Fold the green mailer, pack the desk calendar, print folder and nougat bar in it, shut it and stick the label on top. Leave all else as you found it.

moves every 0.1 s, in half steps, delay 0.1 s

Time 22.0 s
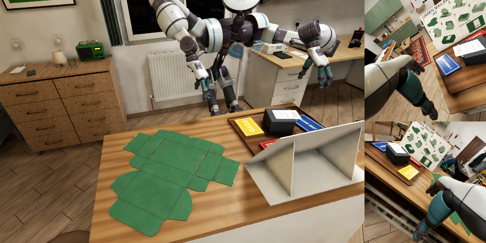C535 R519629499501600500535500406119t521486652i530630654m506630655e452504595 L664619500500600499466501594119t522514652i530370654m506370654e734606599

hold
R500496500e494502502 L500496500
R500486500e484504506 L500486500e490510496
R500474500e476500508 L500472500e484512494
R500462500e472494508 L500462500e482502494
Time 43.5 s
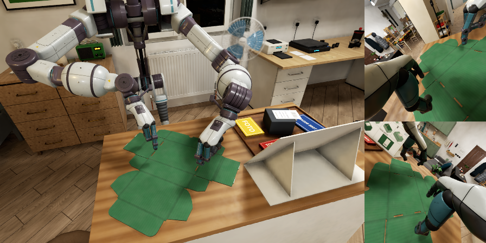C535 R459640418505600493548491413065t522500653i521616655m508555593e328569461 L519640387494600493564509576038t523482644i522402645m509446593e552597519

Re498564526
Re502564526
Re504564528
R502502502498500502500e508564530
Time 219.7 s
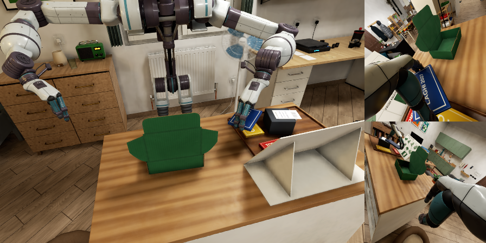C535 R368611425515598491578483440024t521527653i522589654m508555593e303525544 L557626431499600499560501580119t521527645i530361649m506361649e635577547

L393500464500534500500
L393498464500534502500
L395500466500534502500e445530407
L395500466500534500500e439524407
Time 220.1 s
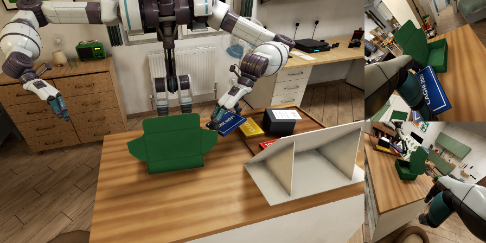C535 R368611425515598491578483440024t521527653i522589654m508555593e304525544 L537627424499600500577501564119t521527645i530361649m506361649e627584532

L395500464500534500500e433522407
L393496464500532502500
L395502466500532502500
L395500466500532500500
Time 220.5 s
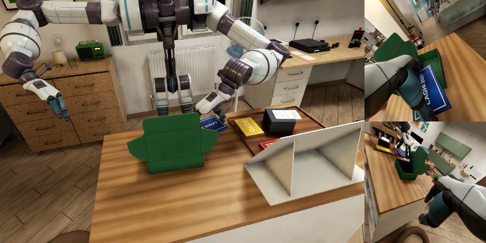C535 R368612425515598492578483440024t521527653i522589654m508555593e304525544 L515627417498600501590501544119t521527645i530361649m506361649e613588513

L395498464500530500500t499494502i499519506
L401500466500528500500
L410506471500526500500
L430526479498520500500
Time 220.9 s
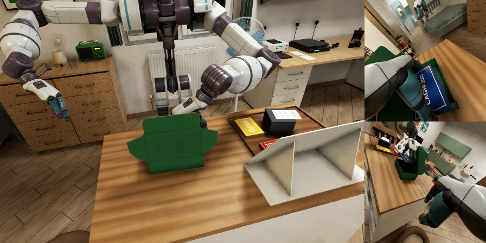C535 R368611425515598491578483440024t521527653i522589654m508555593e304525544 L494627410499600502597501523119t521527645i530361649m506361649e596591496

L452550487498512500500
L476574496500506502500e472524498
L492586500
L500586500
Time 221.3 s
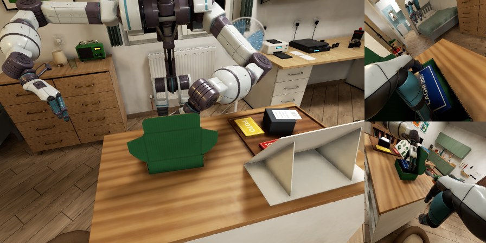C535 R368611425515598491578483440024t521527653i522589654m508555593e304525544 L485641407499600502599501514119t521527645i530361649m506361649e584596491

L500582504
L500560502
L500538502
L500518500
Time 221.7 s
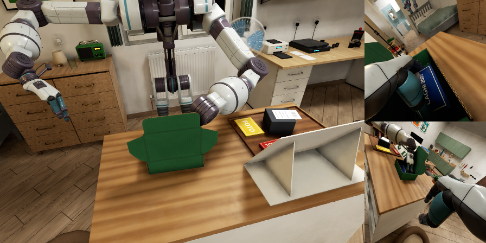C535 R368611425515598491578483440024t521527653i522589654m508555593e304525544 L485654407498600502599501515119t521527645i530361649m506361649e582602493

hold
hold
hold
Lt501497502i499509503m500503501
Lt501500500i500501500m500500501
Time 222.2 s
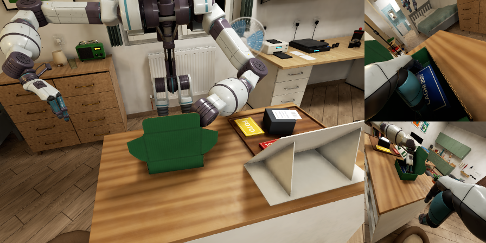C535 R368611425515598491578483440024t521527653i522589654m508555593e304525544 L485655407498600502599501515119t521527645i530361649m506361649e582602494

L500498500t499500500i500499500m500499500
Lt498500500i500499500m500499499
Lt496501499i500500499m500499498
Li500499499m500499498
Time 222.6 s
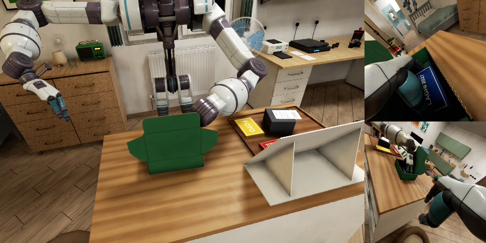C535 R368611425515598491578483440024t521527653i522589654m508555593e304525544 L485655407498600502599501515119t521528644i530360649m506359649e582602494

Lt499504497i500495496m500495496
Lt502507495i500490492m500492494
Lt502505497i500493494
Lt501503498
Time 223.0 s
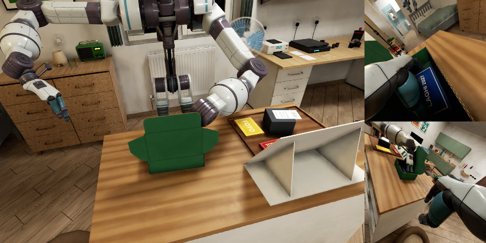C535 R368611425515598491578483440024t521527653i522589654m508555593e304525544 L485655407498600502599501515119t520534641i531353643m506354644e582602494

L500498500t502502498i499500499
Lm500497499
Lt501502499
Lt500502499m500498499
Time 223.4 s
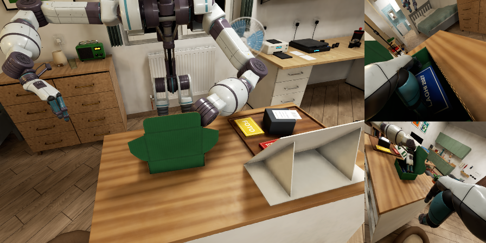C535 R368611425515598491578483440024t521527653i522589654m508555593e304525544 L485655407498600502599501515119t522533640i530352641m506353643e582602494

L500498500t500499501i500503502m500501500
L500498500500500498500t500495503i500505503m500502500
Lt500493503i500506503
Lt500502499i500497499m500497500
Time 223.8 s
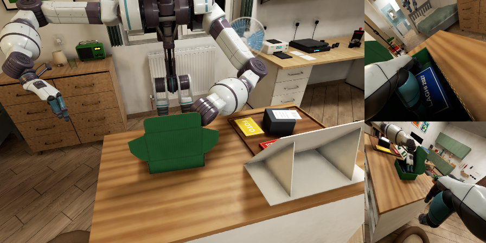C535 R368611425515598491578483440024t521527653i522589654m508555593e304525544 L485655407499600502599501515119t521530643i530356643m506354643e582602493

L500490500t500503498i500496498m500497499
L500472500t500499500i500499500m500499500
L500444498t500495502i500503501m500502500
L500418498t500494503i500504502m500502501
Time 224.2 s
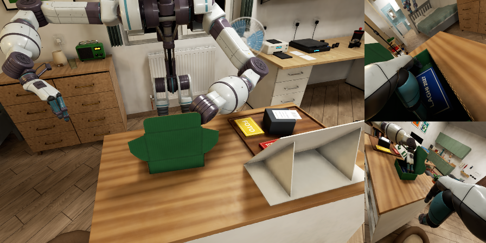C535 R368611425515598491578483440024t521527653i522589654m508555593e304525544 L485651407499600501599500515119t522530642i530354643m506352643e582601493

L502404498t500501499i500499500m500501501e516458482
L504404500e518456482
L518418506500492500500
L536444515502482500500
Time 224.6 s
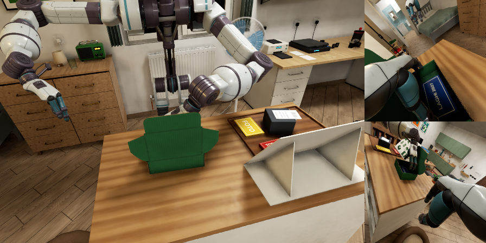C535 R368611425515598491578482440024t521527653i522589654m508555593e304525544 L485631407499600501599501515119t522529642i530354643m506354644e585593490

L556468525502474500500t500501500
L569486533500468500500
L575496537500464500500
L575500539500462500500
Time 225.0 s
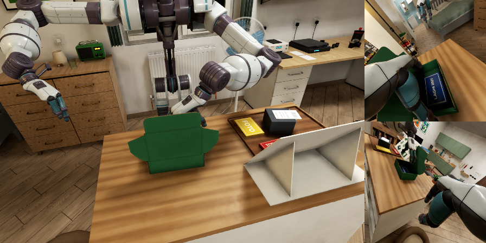C535 R368611425516598491578482440024t521527653i522589654m508555593e304525544 L498625413499600501594500535119t522530642i530354643m506354644e597591497

L573502537500462500500
L571502535500462500500
L569500535502462500500e561486569
L569500535502462500500
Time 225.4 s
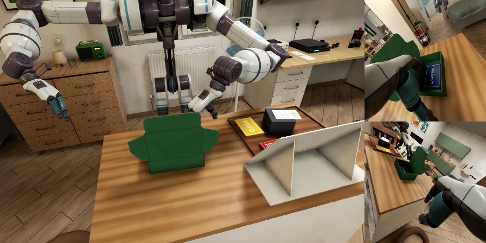C535 R368611425516598491578482440024t521527653i522589654m508555593e304525544 L515626422499600501578501563119t522530642i530354643m506354644e615589516

L571500535500462498500
L569502535500462498500
L567500533500462500500
L567500533500462500500
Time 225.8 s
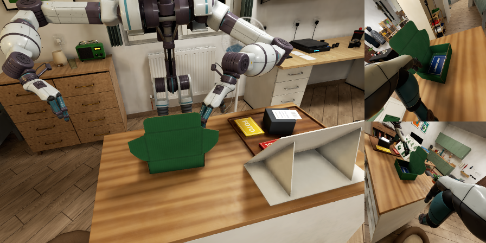C535 R368611425515598491578482440024t521527653i522589654m508555593e304525544 L529625429498600500557501582119t522530642i530354643m506354644e625586530

L569500535500462498500
L569502535500462498500
L569500535502462498500
L569502535502462498500
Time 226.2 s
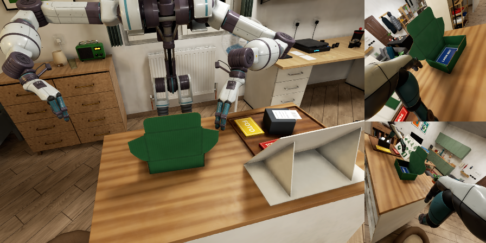C535 R368611425515598491578482440024t521527653i522589654m508555593e304525544 L544626436499600500532500595119t522530642i530354643m506354644e632582544

L571500535500462498500
L571502535500462498500e529462558
L573500535500462498500
L573500537500462498500
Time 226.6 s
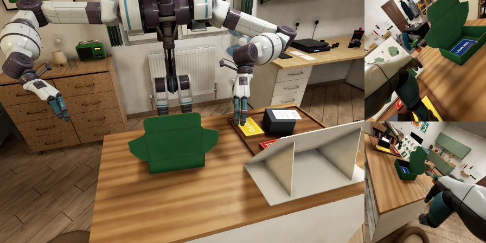C535 R368611425515598491578482440024t521527653i522589654m508555593e304525544 L557625443499600499508501600119t522530642i530354643m506354644e637577554

L571508537502464498500
L567518535502468498500
L552540527500476500500
L528566514500486500500
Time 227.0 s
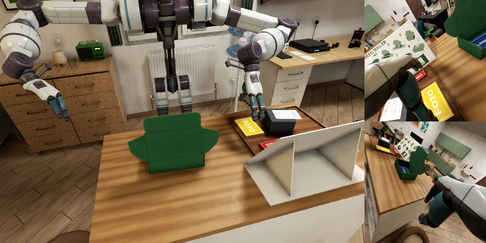C535 R368611425515598491578482440024t521527653i522589654m508555593e303525544 L572628450499600500483500599119t522530642i530354643m506354644e641569565

L510576506
L502564502500498498500
L500540502
L500518500
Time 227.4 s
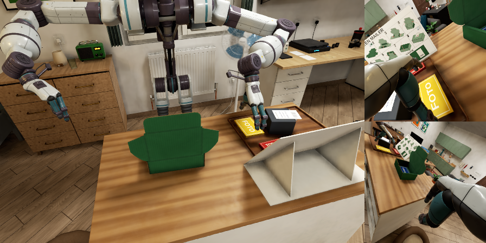C535 R368611425515598491578483440024t521527653i522589654m508555593e304525544 L574642452499600500479500598119t522530642i530354643m506354644e640572568

L500504500
hold
hold
L504518500
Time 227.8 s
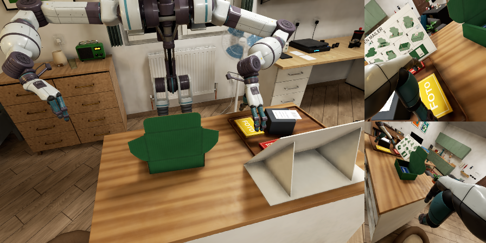C535 R368611425515598491578483440024t521527653i522589654m508555593e303525544 L574643452500600499479500598119t522530642i530354643m506354644e640573568

L506534502
L508546504e498508500
L506546502
L506542502
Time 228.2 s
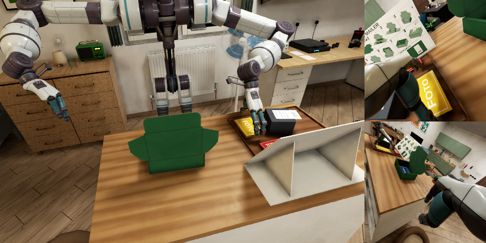C535 R368612425515598492578483440024t521527653i522589654m508555593e304525543 L575652452500600500479500598119t522530642i530354643m506354644e640575569

L502532500
L500520500
hold
hold
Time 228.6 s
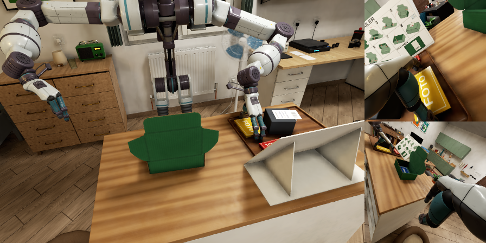C535 R368611425515598491578483440024t521527653i522589654m508555593e304525544 L576656452500600499479501598119t522530642i530354643m506354644e639577569

hold
L500500500m500500501
L500502500
L500504500
L500506500
L500508500
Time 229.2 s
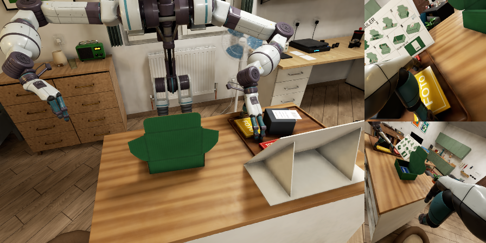C535 R368611425515598491578483440024t521527653i522589654m508555593e304525544 L575656452500600499479501598119t522530642i530354643m506353644e639577569

hold
hold
hold
Lt500496503i500503503m500504503
Lt500493504i500507505m500507505
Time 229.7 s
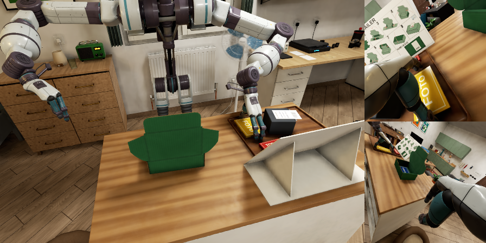C535 R368611425515598491578483440024t521527653i522589654m508555593e304525544 L575656452500600498479502598119t521530642i530354644m506354644e639577569

L500508500t500493505i500510507m500511507
Lt500502499i500511507m500513508
Lt500503497i500511506m500515508
Lt500503497m500517506
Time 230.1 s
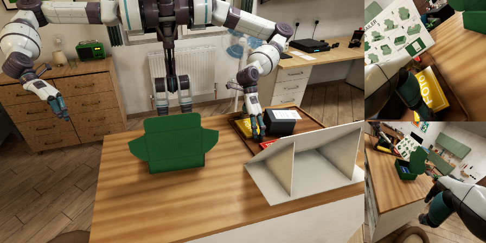C535 R368611425515598491578482440024t521527653i522589654m508555593e304525544 L575655452501600497479503598119t521528644i530364651m505357649e639577569

L500514504i500508503m501517504
L500512506t500496502m501508501
L500512506t500490504i500509502m501509501
Lt500486506i500512504m500510502
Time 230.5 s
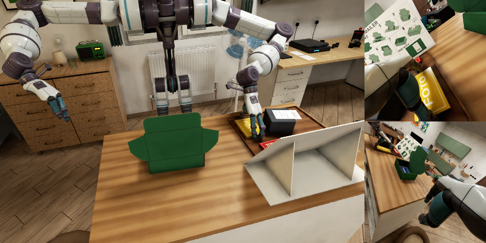C535 R368612425515598492578483440024t521527653i522589654m508555593e304525543 L576655452501600496479504598119t521528643i530369653m506360651e639577569

L500510504t500489504i500514504m500511502
Lt500490503i500516505m500513503
L500510504t500492502i499518505
L500510504i499517505
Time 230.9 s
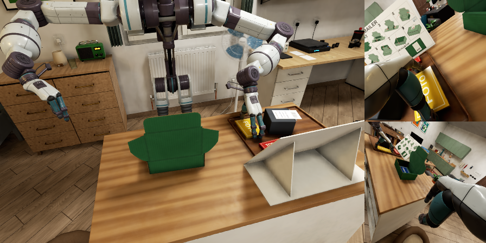C535 R368611425515598491578483440024t521527653i522589654m508555593e304525544 L575655452501600496479504598119t522523646i530367652m506362650e639577569

L500510504
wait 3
L500510504
Lt499494502
hold
Lt499494501i499518505
Li499519505
L500500504
L500482504i499516505
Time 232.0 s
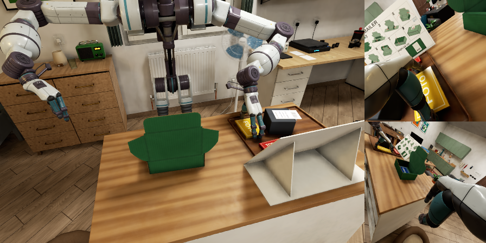C535 R368611425515598491578483440024t521527653i522589654m508555593e304525544 L576655452501600497479504598119t521524646i530368653m506363651e639577569

L500454500t500493502m500507502
L502420496i499519505m500502501
L500402496
L492398494502504500500t500488504i500505500m500506502
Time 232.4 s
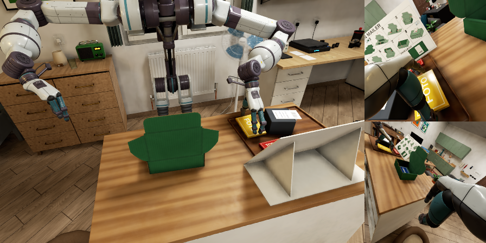C535 R368611425515598491578482440024t521527653i522589654m508555593e304525544 L576646452500600499479501598119t521519647i529381657m506371653e641572569

L476414486502512500500t500489504
L464448479502516502500t500505500i501487497m500502501
L476482486502512502500t500507500
Lt500502501
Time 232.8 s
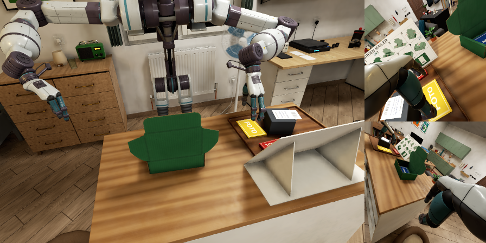C535 R368611425515598491578482440024t521527653i522589654m508555593e304525544 L571628450500600499486501599111t521511650i529383656m506376655e641569566

Lt500494503
L500502502t500496502
L500500502t500498501
Li500498500m500498500
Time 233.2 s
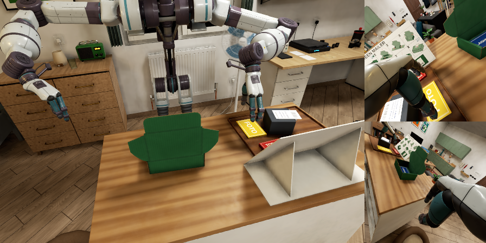C535 R368611425515598491578483440024t521527653i522589654m508555593e304525544 L571628449499600500488500599117t521512652i530375655m506374655e641569565

L504506500500498500500t500502499i500495498m500495499
L510516504500496500500t500506497i500493496m500492497
R500500500 L518524506500494498500t500510496i500486494m500490496
L522530508498492498500t500512494i500485493m500489494
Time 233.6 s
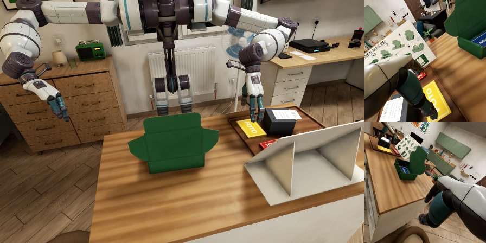C535 R368611425515598491578483440024t521527653i522589654m508555593e304525544 L571629449499600500486500599119t521514651i530374655m506369654e641569566

L524536510498492500500t501511493i500486491m500489493
L522542512498492500500t500509495i500488492m500491494
L516544508498494498500t496505497i500493494
L508544504500496498500t499502498i500496497
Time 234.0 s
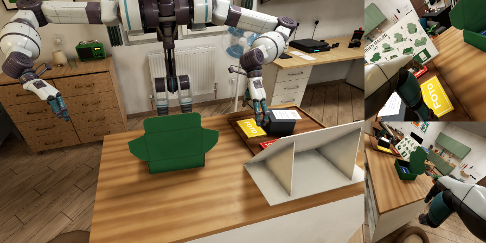C535 R368611425515598491578482440024t521527653i522589654m508555593e304525544 L577637451500600498480502598119t522529644i530356645m506355645e642569570

L504540500
L502536500500498500500t502500499
L500528500
L500518502
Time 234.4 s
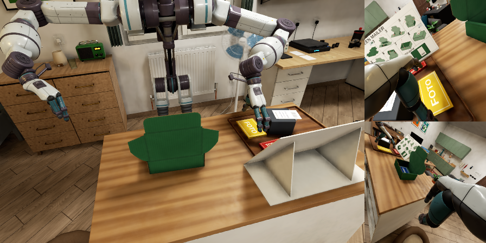C535 R368611425515598491578483440024t521527653i522589654m508555593e304525544 L577644451500600498479502598119t521530642i530354644m506353644e641572570

L500510502
hold
hold
hold
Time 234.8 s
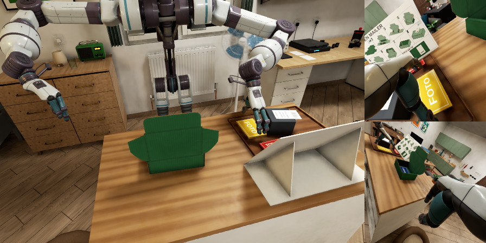C535 R368611425515598491578483440024t521527653i522589654m508555593e304525544 L577647452501600498478502598119t522529642i530354644m506353644e640573570

L500512500
L500524500
L500534500
L500534500
L500532500
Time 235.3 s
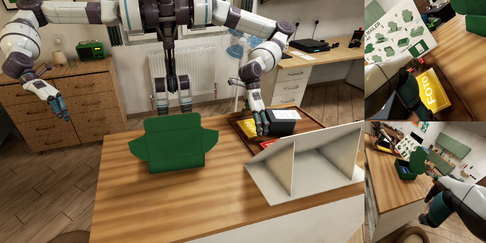C535 R368611425515598491578483440024t521527653i522589654m508555593e304525544 L577651452500600498478502598119t522530642i530354644m506353644e640575570

L500526500
L500514500
hold
hold
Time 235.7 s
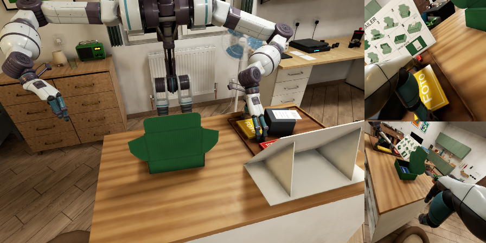C535 R368611425515598491578483440024t521527653i522589654m508555593e304525544 L577656452501600498478502598119t522530642i530354644m506353644e639578570

L500502500m500501500
hold
hold
Lt500501500
L500504500
L500506500
hold
Lm501501501
L500506500
Lt499499500
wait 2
L500508500t500496503i500505504m500504503
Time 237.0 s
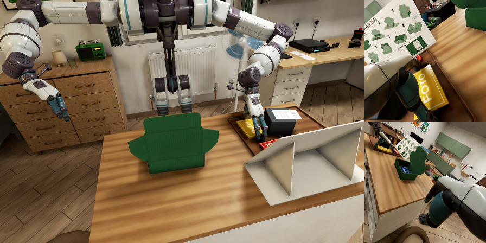C535 R368611425515598491578483440024t521527653i522589654m508555593e304525544 L577656452501600498478503598119t521530642i530354644m506353644e639578570

L500510500t500493505i500509506m500507505
Lt500489507i500511507m500510507
L500514502t500488506i500512506m500513508
R502500498 Lt500490505i500512506m500516508
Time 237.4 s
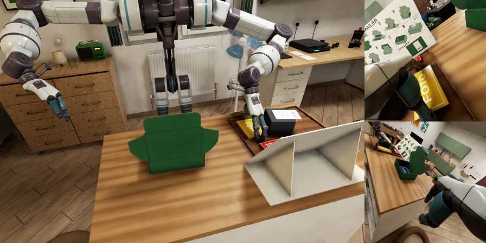C535 R368611425515598491578482440024t521527653i522589654m508555593e304525544 L577656451501600497478503598119t521528645i530362650m505355648e639578570

L500518502t501491504i500504501m501518506
L500518504t501495502i500503501m501508501
L500516504t500494501i500506502m501509501
Lt500489502i500510503m501510501
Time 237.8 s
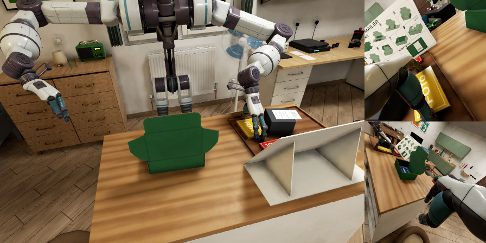C535 R368612425515598491578483440024t521527653i522589654m508555593e304525543 L577655451501600496478504598119t521526646i530366651m505357650e639578570

Lt500488503i500511503m501511502
L502514502t500489503i500512504m500511503
L502512502t500489503
Li500513504
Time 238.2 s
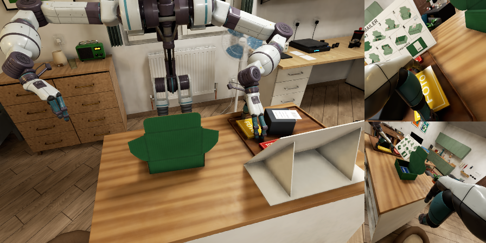C535 R368611425515598491578483440024t521527653i522589654m508555593e304525544 L577655451501600497479503598119t521522647i530366652m506361650e639577570

L500514502
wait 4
L502514502
hold
hold
hold
L502488500
L502472502i498514504m501508502
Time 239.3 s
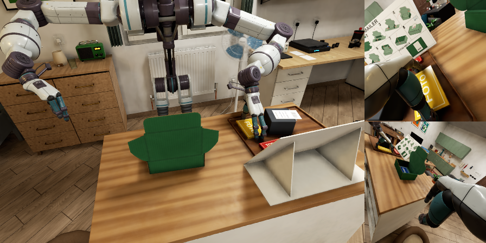C535 R368611425515598491578482440024t521527653i522589654m508555593e304525544 L577655451501600497479503598119t521521647i531365652m505362650e639577570

L502440498i498515505m501504501
L500412498
L496396496500502500500i499516505m501503501
L486400494502506500500
